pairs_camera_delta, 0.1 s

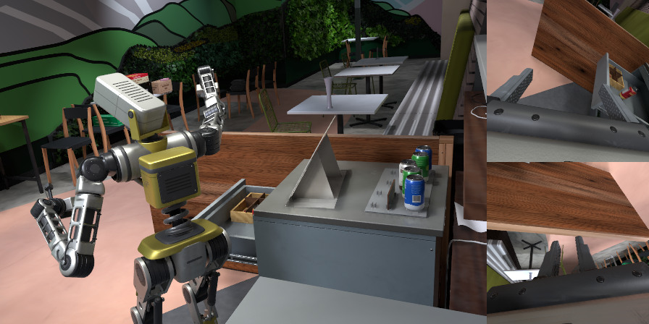R -172 -302 2278, 7 64 76, -99 12 -1, 26. L -649 167 1741, 29 0 96, 92 -27 -28, 110. Base. Camera 950, -10 -95 -31

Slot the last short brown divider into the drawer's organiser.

R: position x=+0 y=+0 z=+0 rotation rx=+0.0 ry=-0.1 rz=+0.0 | base forward=-5 left=+0 turn_left=-0.2
